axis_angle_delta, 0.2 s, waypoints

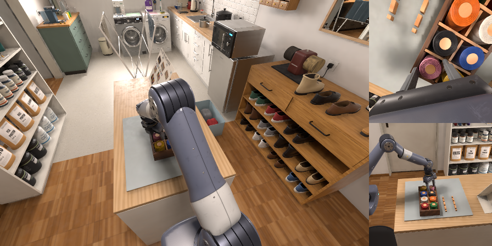R 612 107 86, 12 -13 -98, -71 -71 1, 63. Base. Camera 20 130 748, 68 -21 -70, -29 -96 0

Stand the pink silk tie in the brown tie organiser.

position: 0.0 0.0 0.0; gripper: 6.6
base: 0.0 0.0 0.0
